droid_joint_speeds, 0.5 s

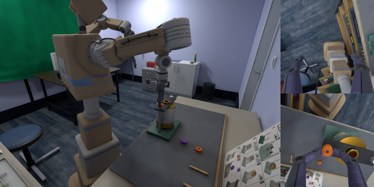R joints 122 61 -126 133 -75 6 124, 281 -364 233, 0 0 -100, 83 56 0, 25, tips 0 -21 146, 0 20 146. L joints 129 10 -120 90 -68 38 -103, 411 148 353, 0 0 -100, 0 -100 0, 126, tips 0 75 146, 0 -74 147. Torso joints 604. Base. Camera -229 -866 590, 55 74 -38, 81 -59 0

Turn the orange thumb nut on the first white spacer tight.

[-0.02, 0.01, 0.01, -0.01, 0.00, 0.00, 0.02, 0.92, 0.000, 0.000, 0.000, 0.000, 0.003, 0.002, 0.00, 0.00, 0.00, 0.00, 0.00, 0.00, 0.00, 0.00, 0.000, 0.000, 0.000, 0.000, 0.000, 0.000, 0.000, 0.000, 0.000, 0.000]
